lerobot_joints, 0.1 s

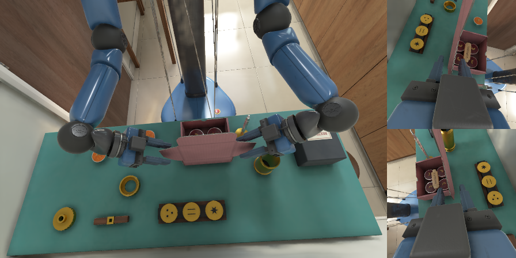R joints 4 27 71 50 -97 -85, 604 -85 153, 3 77 -64, 100 -5 -1, 39. L joints 11 28 70 51 -100 -89, 603 142 152, 4 -77 -64, -100 -6 0, 39. Torso joints 733. Base. Camera 770 32 658, -43 -5 -90, 5 100 -8
{"right_j1.pos": 4.4, "right_j2.pos": 26.9, "right_j3.pos": 71.1, "right_j4.pos": 50.5, "right_j5.pos": -96.5, "right_j6.pos": -84.7, "right_grip.pos": 42, "left_j1.pos": 10.8, "left_j2.pos": 27.7, "left_j3.pos": 69.6, "left_j4.pos": 50.7, "left_j5.pos": -100.4, "left_j6.pos": -89.0, "left_grip.pos": 41, "t1.pos": 732.5, "forward.pos": 0.0, "left.pos": 0.0, "turn_left.pos": 0.0}

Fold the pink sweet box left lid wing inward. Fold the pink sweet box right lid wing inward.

{"right_j1.pos": 3.5, "right_j2.pos": 26.9, "right_j3.pos": 69.6, "right_j4.pos": 50.3, "right_j5.pos": -94.8, "right_j6.pos": -85.3, "right_grip.pos": 42, "left_j1.pos": 10.8, "left_j2.pos": 27.6, "left_j3.pos": 69.8, "left_j4.pos": 50.7, "left_j5.pos": -100.4, "left_j6.pos": -88.9, "left_grip.pos": 41, "t1.pos": 732.6, "forward.pos": -0.1, "left.pos": 0.0, "turn_left.pos": 0.0}
